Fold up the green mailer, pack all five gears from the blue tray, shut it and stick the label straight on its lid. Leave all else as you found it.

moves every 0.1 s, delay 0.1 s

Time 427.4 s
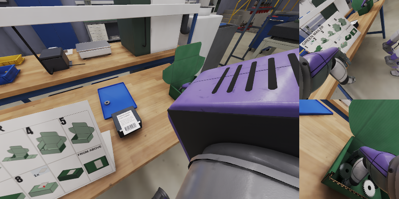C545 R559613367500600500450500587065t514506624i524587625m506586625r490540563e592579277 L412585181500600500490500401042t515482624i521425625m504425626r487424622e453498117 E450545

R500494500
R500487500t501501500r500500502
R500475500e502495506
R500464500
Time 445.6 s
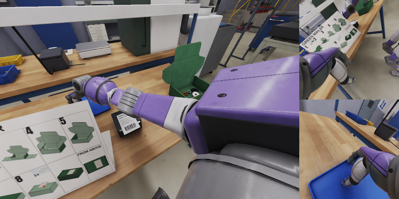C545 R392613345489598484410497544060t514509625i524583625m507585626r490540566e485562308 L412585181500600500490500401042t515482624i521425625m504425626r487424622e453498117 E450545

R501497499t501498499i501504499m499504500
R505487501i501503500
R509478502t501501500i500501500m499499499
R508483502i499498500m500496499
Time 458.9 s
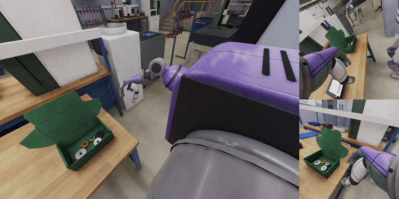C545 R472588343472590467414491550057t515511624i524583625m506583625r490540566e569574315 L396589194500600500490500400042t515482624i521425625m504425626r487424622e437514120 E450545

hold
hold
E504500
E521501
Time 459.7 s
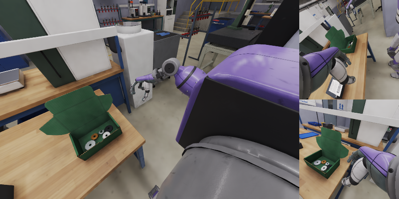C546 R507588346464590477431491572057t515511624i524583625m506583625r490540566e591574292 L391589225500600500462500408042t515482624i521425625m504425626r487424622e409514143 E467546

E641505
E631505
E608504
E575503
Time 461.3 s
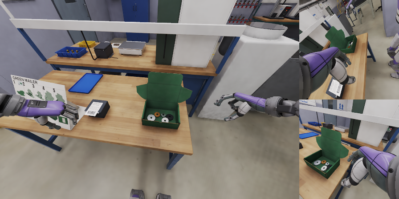C547 R583588314457590506495491600077t515500625i523594626m506591626r490538584e612573218 L416588298500600500411500455042t515482624i521425625m504425626r487424622e376513223 E507547

Ri498508498m499512499r498563526
Ri499503499
Rr501517497
hold
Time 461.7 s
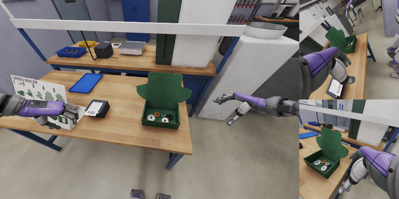C547 R583588314457590506495491600096t515488623i521605624m504606625r487605622e612573218 L416588298500600500411500455042t515482624i521425625m504425626r487424622e376513223 E507547

R500501501500501500500
R503503505500505502500r500501500
R507508512500511504500
R511513520500519507500
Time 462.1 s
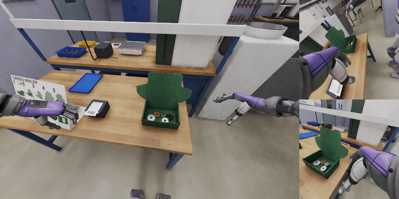C547 R584589316456589509503491600096t515488623i521606624m504606625r488607621e611575218 L416588298500600500411500455042t515482624i521425625m504425626r487424622e376513223 E507547

R514518526501525509500e487516503
R517522530502530511500e484519503
R518525532504533514500e480522504
R516525531507533515500e477523504
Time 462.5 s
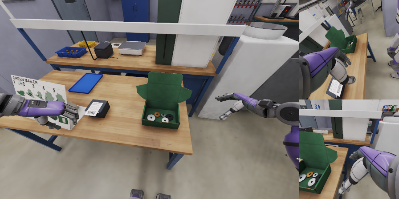C547 R590596327450582527539493592096t515488623i521606624m504606625r488607622e604582220 L416588298500600500411500455042t515482624i521425625m504425626r487424622e376513223 E507547

R513524530509532515500e475523505
R508522527510529514500e474522506
R503520523510524513500e474520507
R498515519510519512500e476517506
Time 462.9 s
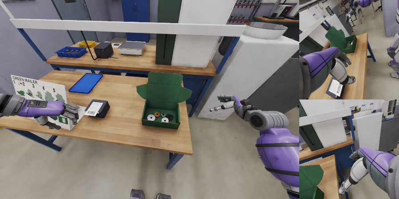C547 R595606342453564561577496563096t515488623i521606624m504606625r488607622e594591223 L416588298500600500411500455042t515482624i521425625m504425626r487424622e376513223 E507547

R495511515510514510500e479514505
R494508511508510508500e483511504
R495505507505506505500e488507503
hold
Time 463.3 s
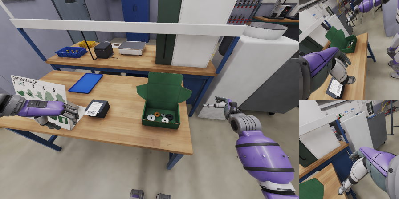C547 R593609347456551574586500551096t515488623i521606624m504606625r488607622e588595224 L416588297500600500411500455042t515482624i521425625m504425626r487424622e376513223 E507547

hold
hold
hold
L500501502
L502502505499500501500
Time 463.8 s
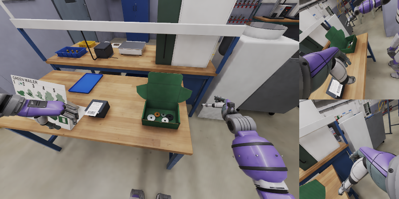C547 R593609348457550575587500550096t515488623i521606624m504606625r488607622e587596225 L416588298500600500411500455042t515482624i521425625m504425626r487424622e376514224 E507547

L504504509499499502500
L506506515499498503500
L509507521499497504500
L513509526499497504500
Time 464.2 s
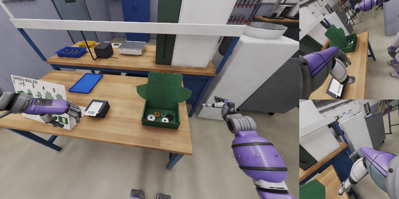C547 R593609348457550575587500550096t515488623i521606624m504606625r488607622e587596225 L418590302497600498412496453042t515482624i521425625m504425626r487424622e375516231 E507547

L518510531500495503500
L524511536501493502500
L529510539502491500500
L535510542503489497500
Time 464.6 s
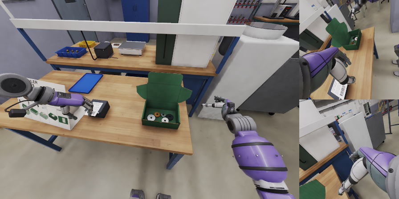C547 R593609347457551575587500550096t515488623i521606624m504606625r488607622e587596225 L428595318493600498417493444042t515482624i521425625m504425626r487424622e375526246 E507547

L542509544505486493500e509536536
L545507544505483489500e513543532
R500500500 L547506543505479485500e517549527
L546501543505477482500e521551523
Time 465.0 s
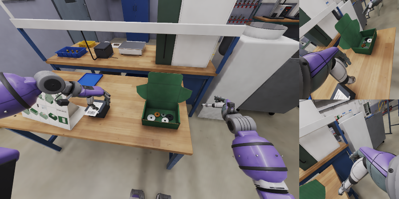C547 R593609348457550575587500550096t515488623i521606624m504606625r488607622e587596225 L447598337508600503433508426042t515482624i521425625m504425626r487424622e381544260 E507547

L542500541504475478500e524553516
L536499539503472474500e527556509
L527498535502471473500e529553501
L517500532500470472500e532552495
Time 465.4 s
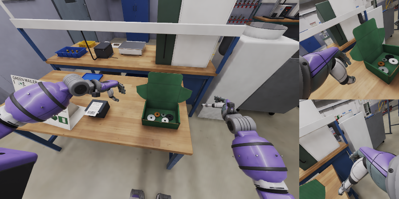C547 R593609347457551575587500550096t515488623i521606624m504606625r488607622e587596224 L464598354539591515473527407042t515482624i521425625m504425626r487424622e392566265 E507547

L506502528499470472500
L496508523498470472500
L489511518498471473500e533541481
L483515513497471475500e532536480
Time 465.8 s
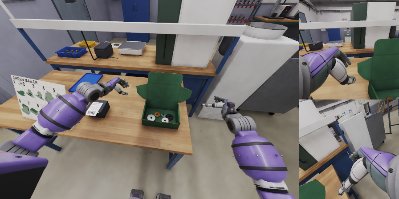C547 R593610348457550575586500550096t515488623i521606624m504606625r488607622e587596225 L465598364560574532519526405042t515482624i521425625m504425626r487424622e406585260 E507547

L479518508497474478500e530530479
L478519504497477481500e528525480
L480518501497480485500e524519482
L482518498497483488500e521515485
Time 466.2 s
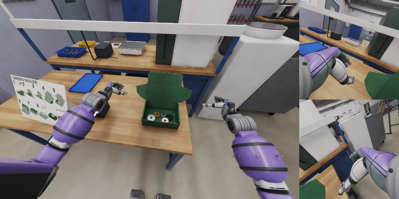C547 R593609347457550575586500550096t515488623i521606624m504606625r488607622e587596224 L457605368565556551557509418042t515482624i521425625m504425626r487424622e417595251 E507547

L486513498498488492500e515510488
L491509498499493495500e510506492
L496504499500496498500e505503496
L499501500e502501499
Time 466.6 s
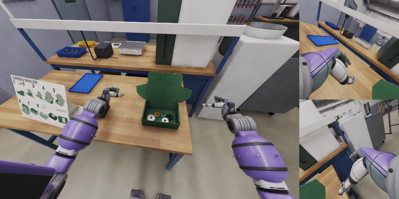C547 R593609348457550575586500550096t515488623i521606624m504606625r488607622e587596225 L452609367563550560569500428042t515482624i521425625m504425626r487424622e421598248 E507547

L500500500500500500500e501500500
L500500500
Rt500503501m500499500r500499500
R495501509t500510501i500494501m500493500r500494500 L507501507t500506500i500494500m500494500r500494500
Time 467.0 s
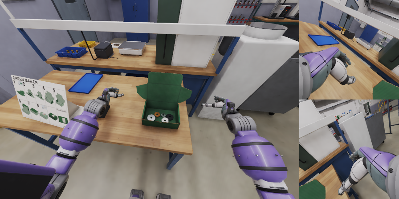C547 R593610348457550575586500550096t515489623i521606624m504606625r488607622e587596225 L452610368562550560569500428042t515482624i521425625m504425626r487424622e422598248 E507547

R489501523t500515501i500489501m500488500r500488500 L517501519t500508500i500493500m500492500r500492500
R485502533t500513500i500488500m500488500r500488500 L523502528i500494500
R485502536t500511500i500488500m500488500r500488500 L524502530
R487502535501501500500t500505500i500489500m500488500r500488500 L522502530
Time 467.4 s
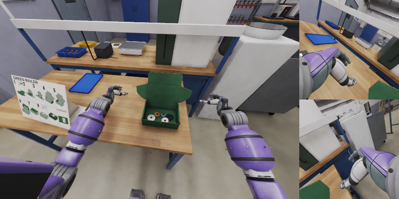C547 R587610360456550575586500550071t515505624i521591625m504592625r488592622e582597237 L460610377563550560569500428057t515489624i521418625m504417626r487417622e430599258 E507547

R490501535t500505500i500494500m500495500r500495500 L519501531
R493501527500500500500i500496500m500496500r500495500 L514501524
R497500513t500509500i500496500 L506500511
Rt500501500i500499500
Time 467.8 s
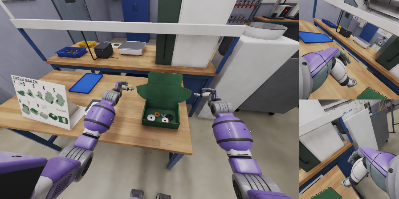C547 R584611370457550575587500550059t515510624i521584625m504585625r488585622e577595247 L466611387562550560569500428057t515489624i521417625m504417626r487416622e437597267 E507547

Rt500507500i500495500m500497500 L499499499
Rt500497500i500501500m500499500
R495501501 L505501500
R486501503 L514501499e507502500
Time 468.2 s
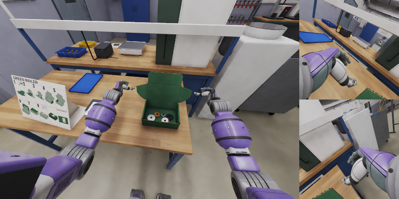C547 R584611370457550575587500550053t515513625i521581625m504582625r488583622e577596247 L466611387562550560569500428057t515489624i521417625m504417626r487416622e438597267 E507547

R483500504 L516500498
R487500503 L512500498
R493499499e499501499 L507499497
R495500495 L505500494
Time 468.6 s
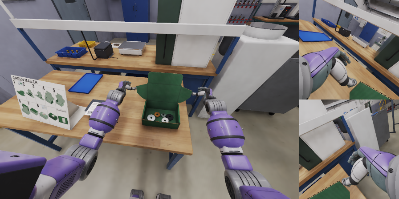C547 R578611372457550575587500550057t515511624i521583625m504583625r488583622e573597248 L471611386562550560570500428057t515489624i521417625m504417626r487416622e441598266 E507547

R495499492 L503499491
R494499489 L503499488
R492499487t501496500 L503499485
R491499485 L505499483t502505500
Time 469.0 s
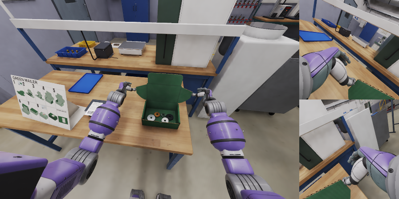C547 R577610367457550575587500550052t514515624i521583625m504583625r488583622e573598244 L472610381562550560569500428053t513485624i521417625m504417626r487416622e440599262 E507547

R488499485t502493500 L507498482t503506500
R485498485t502492500 L510498482t503508501e501505486
R483499486t503491500 L512498483t503509501e498503488
R483499488 L513499483t503508500e499503489
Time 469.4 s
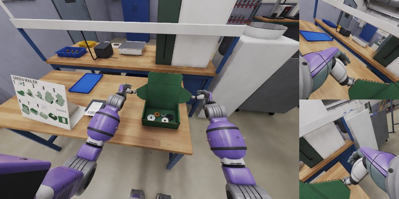C547 R572609360456550575586500550057t515511624i521583625m504583625r488583622e570601238 L475609374562550560569500428057t514489625i521417625m504417626r487416622e439601257 E507547

R483500490500499500500t502495500 L515499485500501500500e502503490
R482500493500497500500 L516500488500503500500e501502493
R484499497500494500500t500498500 L514499493500506500500t502502500
R488499501500490500500 L511500498500510500500t502501500
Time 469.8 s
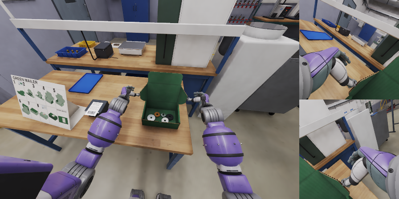C547 R565609357454550574585500553060t516508625i521583625m504583625r488583622e569602235 L480609369564550558567500426060t516492624i521417625m504417626r487416622e438602254 E507547

R492499503500487500500 L509499501500513500500t501501500
R493500503500486500500 L508500501499514500500r500501500
R492500503500486500500t500501500i500499500m500499500 L508499501500514499500t500498500i500501500m500501500
R492500504500485500500t500506500i500496500m500498500 L509499502500514499500t500493500i500504500m500502500
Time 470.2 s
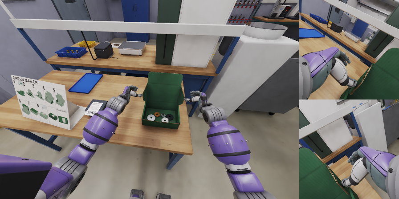C547 R561609358440550562572500569058t515510624i521583625m504583625r488583622e581597237 L485609369575550543550500413058t515490624i521417625m504417626r487417622e428597259 E507547

R492500505500485501500t501511500i500493500m500497500 L509500503500514500500t500499500i499500500m500500499
R493500506500486501500t500499500i500501500m500501500 L509500504500515500500i500499500
R495500504500490500500 L506500503500511500500i500498500m500499500
Rt501491500 Lt501504500
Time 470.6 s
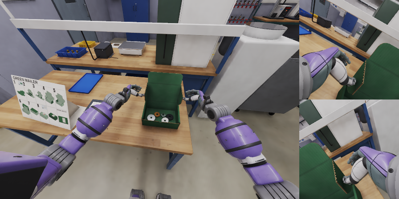C547 R557609360429550550557500582051t514516624i521581625m504582625r488583622e592589242 L488609369582550528533500405055t514487624i521418625m504417625r487417622e419590267 E507547

R499500500t501492500 Lt501503500
Rt502493500
Rt502494500 Lt502502500
R496500501500496500500t502496500i500499500m500499500r500499500 L504500501500504500500t502500500i500501500m500501500r500501500
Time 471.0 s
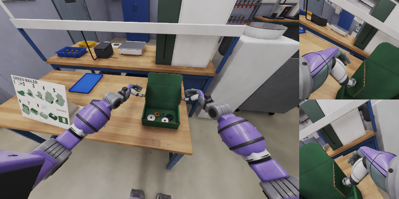C547 R557609360429550549557500582056t514511624i521582625m504583625r488583622e593588242 L489609369582550528532500405056t514489624i521418625m504417625r487417622e418589268 E507547

R491500503500488500500t502497500 L509500501500511500500
R490500505500484500500 L511500501500515500500m500501500
R493501506499484500500t502498500 L511501501499515500500
R494501505499485500500t501504500i500496500m500496500r500496500 L509501502499514500500t501496501i500504500m500504500r500505500
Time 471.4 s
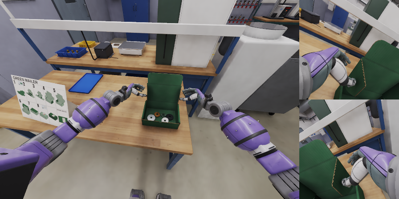C547 R553609361421550536542500591057t515510624i521582625m504582625r488582622e601577251 L492609369585550514516501401054t514487624i521419625m504418625r487418622e413579277 E507547

R494500504500486500500t500506500i500495500m500495500r500495500 L506501503499513500500t501495500i500505500m500505500e498478522
R492500503500487500500i500495500m500495500r500495500 L506501502500513500500i500505500m500505500r500505500e508495512
R491500504500486500500t500505500i500496500m500496500r500496500 L509501500500514500500t500499500i500501500m500501500r500503500
R490499505501483500500t500504500 L511499501500517500500t501490499i500506499m500503499
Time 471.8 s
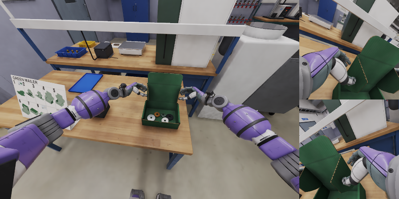C547 R550609362415550516519500598046t514515624i521576625m504576625r488577622e598576257 L496609369586550494493500400044t514483624i521424625m504423625r487424622e415574284 E507547

R487500505501484501500t501504500i500495500m500495500r499495500 L514500501500516500500t502482497i500511498m500505499r500505500
R485500505500490500500t501504500 L517500502500510499500t503472493i499516497m500509498
R485500506500497500500t501508500i500495500m500495500r500495500 L517500502t503473491i499516496m500508498r500504500
R486501506t501499500i500495500m500495500r500495500 L516500502t503478493i500516496m500508499r500503500
